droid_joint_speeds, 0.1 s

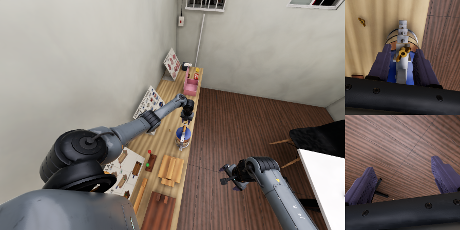R joints 78 5 -104 65 -72 -5 151, 515 -15 314, 0 0 -100, 0 100 0, 94. L joints 39 27 0 37 -63 -67 -98, 556 459 231, 0 0 -100, 62 -79 0, 39. Torso joints 724. Base. Head 60 54. Camera 197 63 1048, 29 51 -81, 87 -50 0

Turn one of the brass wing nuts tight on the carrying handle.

[0.00, 0.00, 0.00, 0.01, 0.00, 0.00, 0.00, 0.00, -0.27, -0.28, 0.72, 0.38, 0.52, -0.57, 1.47, 0.59, 0.000, 0.000, 0.000, 0.00, 0.00, 0.00]
